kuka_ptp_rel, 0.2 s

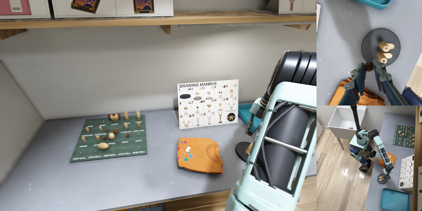R joints 27 42 -10 81 7 59 8, 507 -320 931, -1 0 -100, -72 -69 1, 19. Torso joints 345. Base. Head 3 39. Camera 6 139 1493, 78 4 -63, 5 -100 0

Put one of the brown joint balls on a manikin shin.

PTP_REL {A1 3.32, A2 3.33, A3 -0.40, A4 -5.64, A5 1.14, A6 2.34, A7 -1.05}
GRIP(0.0)
